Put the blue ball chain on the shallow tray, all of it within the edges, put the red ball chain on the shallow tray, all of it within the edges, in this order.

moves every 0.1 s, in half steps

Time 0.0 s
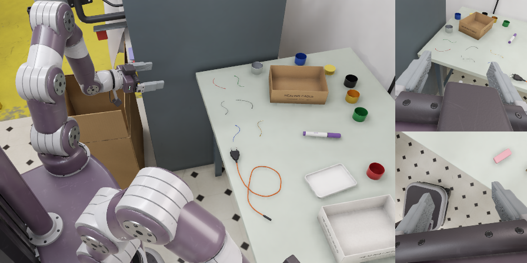C549 R530722319518592536582507443094e480614315 L456704497585527545545507411094e402622453

R498498499 L498498499
B502503505
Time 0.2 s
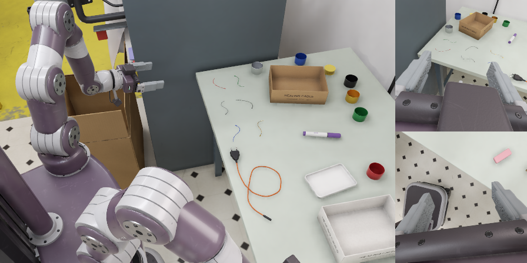C549 R530722319518592536582507443094e480614315 L456704497585527545545507411094e402622453

B507510517
B513520533
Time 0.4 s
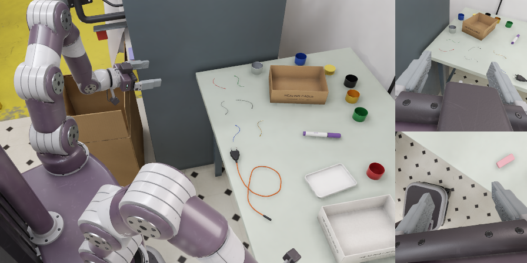C549 R531722325516592537583507445094e481614318 L451703500584527548548508412094e401622455

B519530548
B524538560
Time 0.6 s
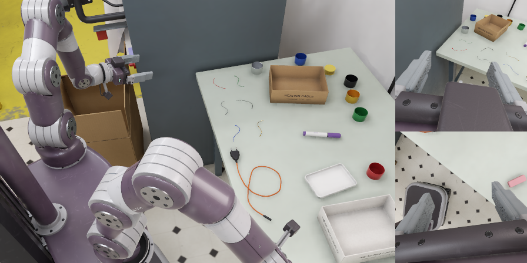C549 R534722343514592538587507452094e483614330 L441703512580527554554507416094e395622461

B527543568
B528545572
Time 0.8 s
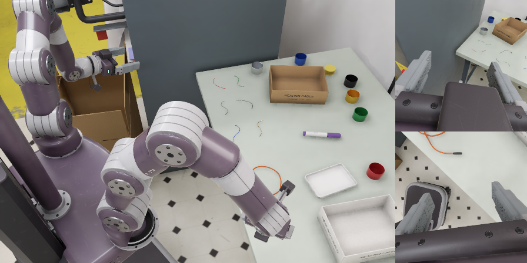C549 R535722362511592538591507458094e486614348 L430704523575527560560507421094e385622470

B527545571
B525541565
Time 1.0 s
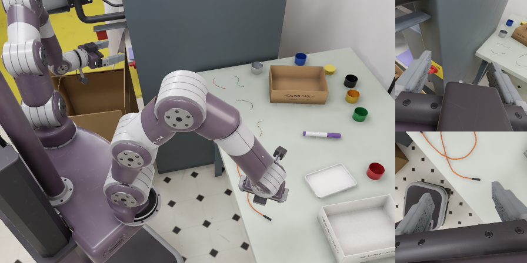C549 R534722392506592539595507470094e488614368 L409704538567527569570507429094e374622478

B522534554
B517525541
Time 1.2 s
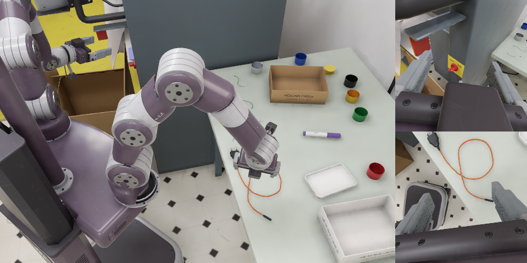C549 R531721409503592539597506478094e487614383 L396704546562527574575507434094e365622483

B510515525
hold
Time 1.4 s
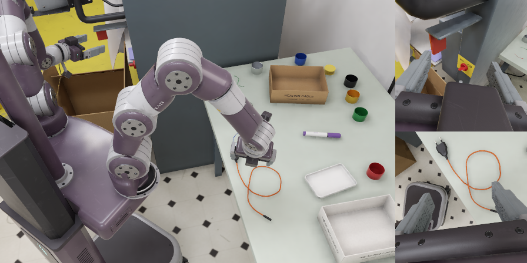C549 R530721416502592539598506480094e486614391 L390704549560527575577507437094e360622486

hold
hold
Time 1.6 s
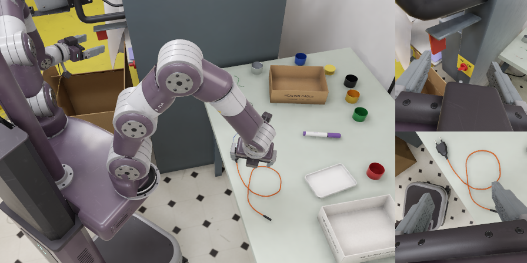C549 R530722415502592540598507480094e486614391 L391703547560527576577507437094e360622486

hold
hold
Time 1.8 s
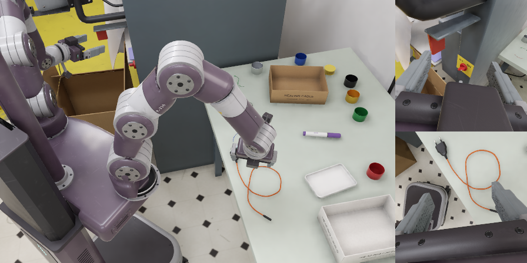C549 R530722415502592540598507480094e486614391 L391703547560527575577507437094e360622486

hold
hold
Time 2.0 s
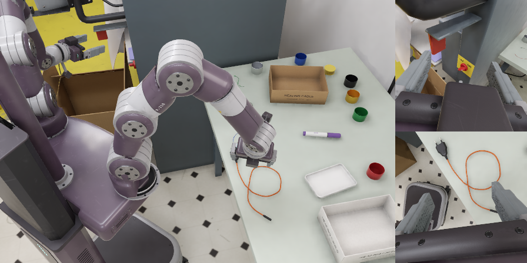C549 R530722415502592539598507480094e486614391 L391704548560527575577507437094e360622486

hold
R498506513504502498494
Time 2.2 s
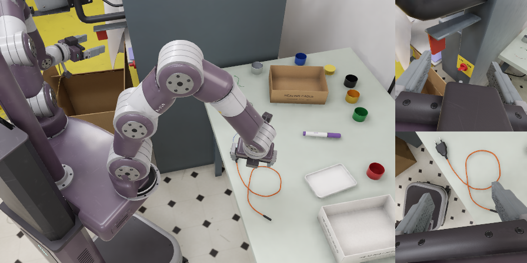C549 R530722415502592540598506480094e486614391 L391704548560527575577507437094e360622486

R495514533510502495479
R492524559519504493500
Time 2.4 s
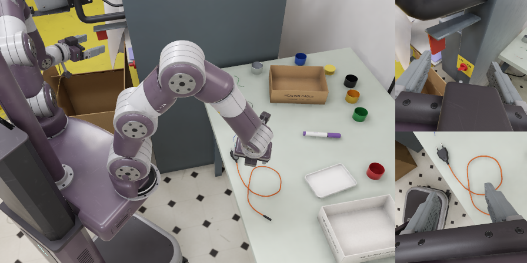C549 R530724420504590544598505480073e487615392 L391704548560527575577507437094e360622486

R492532578525506490482
R492538593529510488500
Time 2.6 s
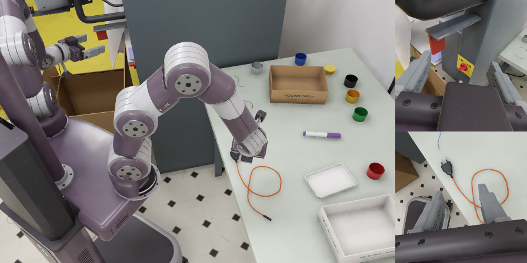C549 R529728429508585552597505478055e489617394 L391704548560527575577507437094e360622486

R492538597531510485483
R490540599534510484500
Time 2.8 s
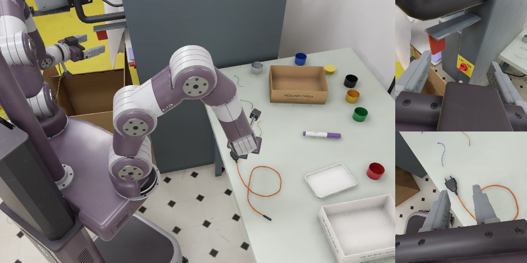C549 R528731437512581558597503475038e491622397 L391704548560527576577507437094e360622486

R490540599534510484487
R490540596530510486500
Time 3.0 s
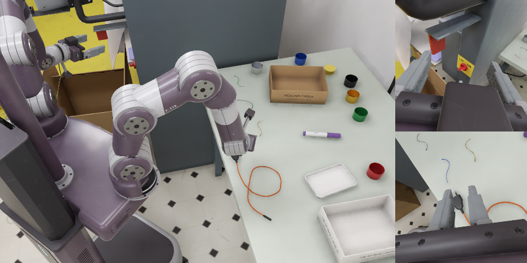C549 R526737450519571568596501472025e494628402 L391704548560527576577507437094e360622486

R489542593525508488495
R490542589520506491500
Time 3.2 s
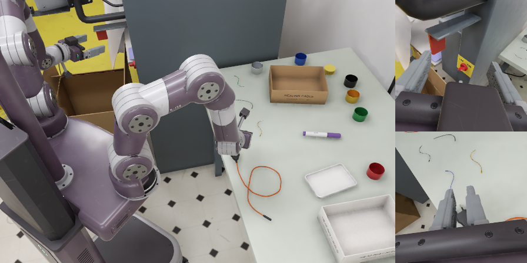C549 R525742459523565573595500470020e496635408 L391704548560527576577507437094e360622486

R491540580513504494500
R492532559508504495500
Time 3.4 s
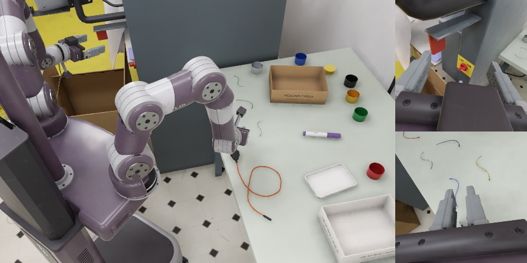C549 R524746467525562575595500468020e496641414 L391704548560527575577507437094e360622486

R494522542
R496510521
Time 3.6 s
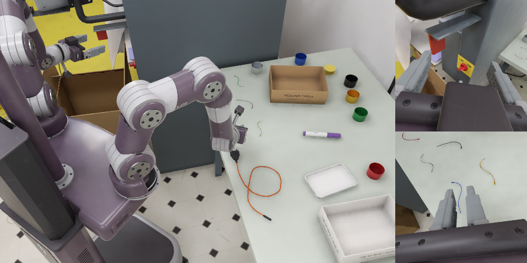C549 R524749471526561575595500468020e496645418 L391704548560527575577507437094e360622486

hold
hold
hold
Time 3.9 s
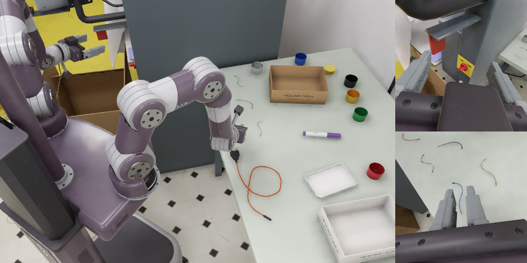C549 R524749471526561575595500467020e496645419 L391704548560527575577507437094e360622486

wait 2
R499496497
hold
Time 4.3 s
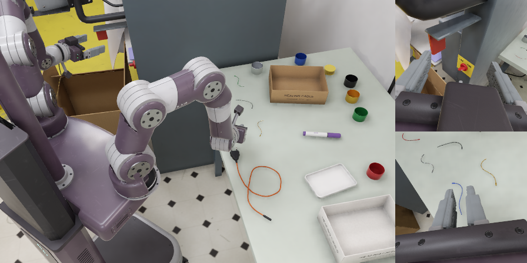C549 R524748471526561575595500467020e496645419 L391704548560527575577507437094e360622486

hold
hold
R503506507
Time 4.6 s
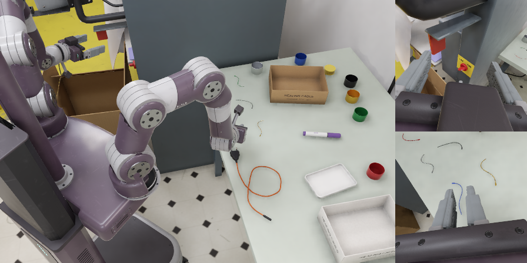C549 R524748471526561575595500467020e496645419 L391704548560527575577507437094e360622486

R505516518
R507530529
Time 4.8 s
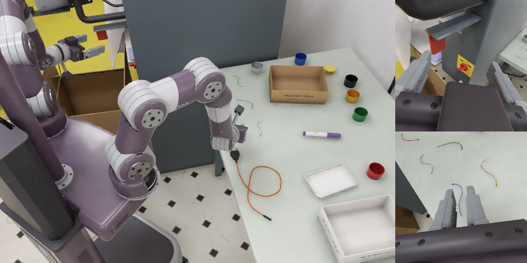C549 R524750473526561575595500468020e497647420 L391704548560527575577507437094e360622486

R510538535
R512542536
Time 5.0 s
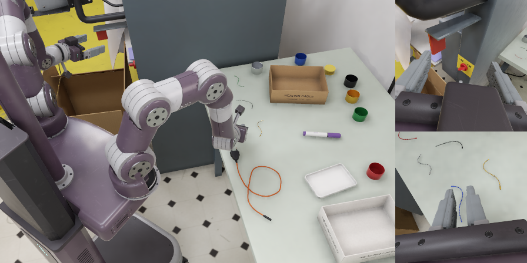C549 R526754477526561575595500468020e498651424 L391704548560527575577507437094e360622486

R511542531
R506536520
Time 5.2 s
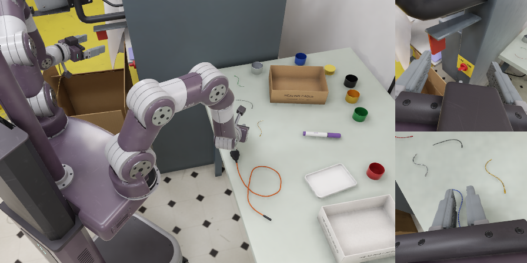C549 R527759480526561575595500468020e499656426 L391704548560527575577507437094e360622486

R502526508
R502518504
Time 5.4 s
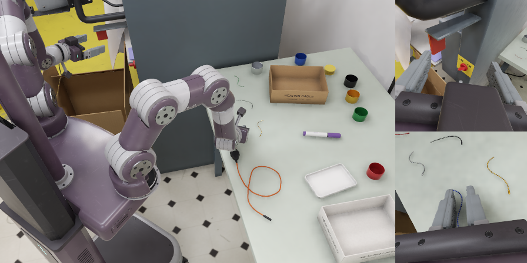C549 R527762482526561575595500468020e499659428 L391704548560527575577507437094e360622486

R501514503
R501508503
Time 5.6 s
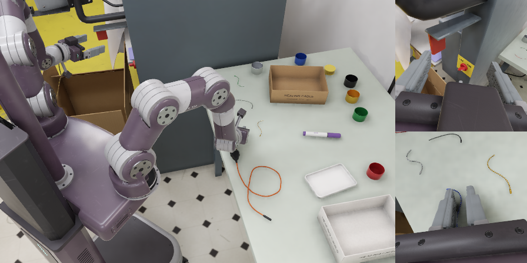C549 R527764482526561575595500468020e500661428 L391704548560527575577507437094e360622486

hold
hold
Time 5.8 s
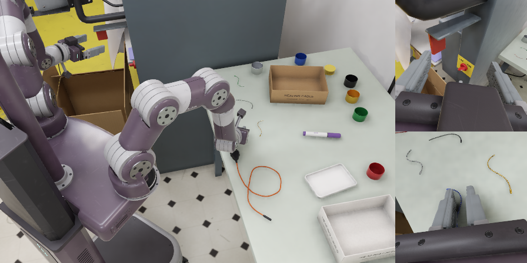C549 R527764482526561575595500467020e500661428 L391704548560527575577507437094e360622486

R500504500500500500480
hold
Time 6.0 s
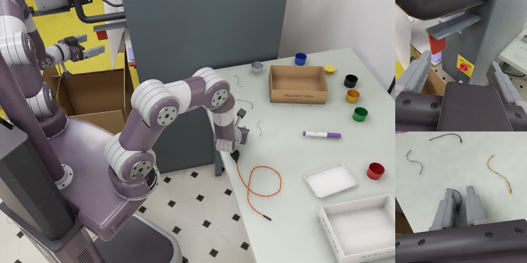C549 R527764482526560575595500468013e500661428 L391704548560527575577507437094e360622486

hold
hold
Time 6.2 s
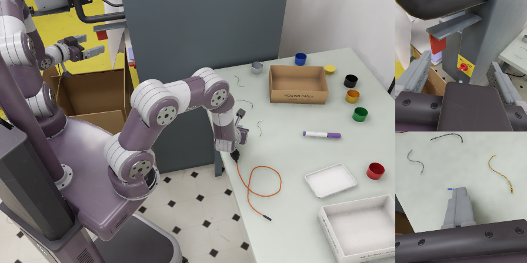C549 R527764482526560575595500468000e500661428 L390704548560527575577507437094e360622486

R503502499
R503498499
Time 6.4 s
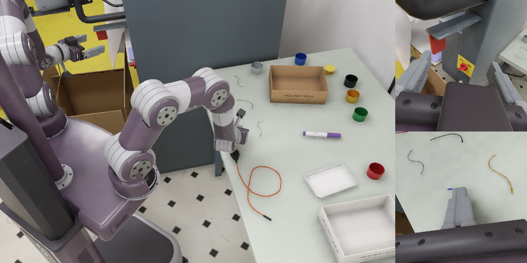C549 R527764482526560575595500468000e500661428 L391704548560527575577507437094e360622486

R503490499
R500474500
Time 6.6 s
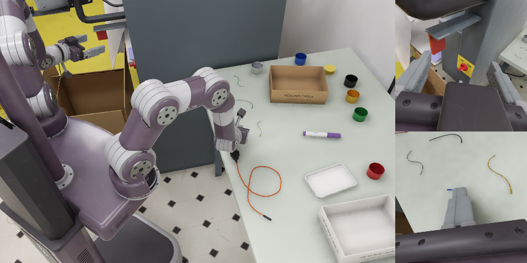C549 R527763482526561575595500468000e500660428 L391704548560527575577507437094e360622486

R498458499
R499440497
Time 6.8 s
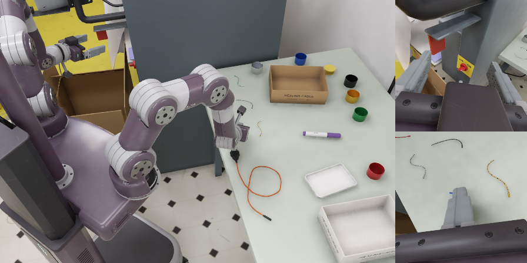C549 R527760483526561575595500467000e498657428 L391704548560527575577507437094e360622486

R502426497
R515422488500504500500
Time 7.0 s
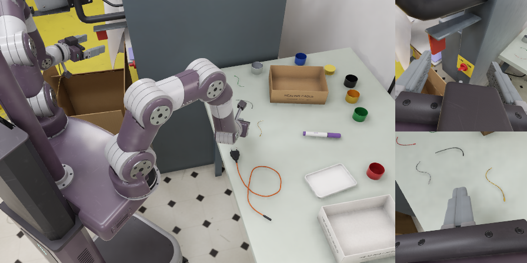C549 R528752482526561575594499467000e496650426 L391704548560527575577507437094e360622486

R530428476500508500500
R547450461502512501500
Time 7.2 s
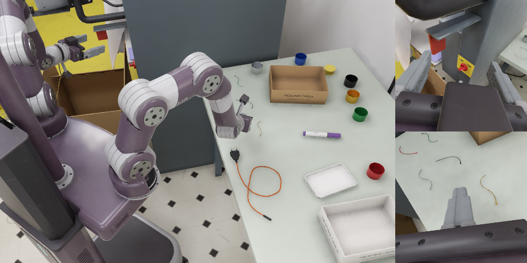C549 R530744480529561574594499465000e495644423 L391704548560527575577507437094e360622486

R559470453502516501500
R553484458501514498500
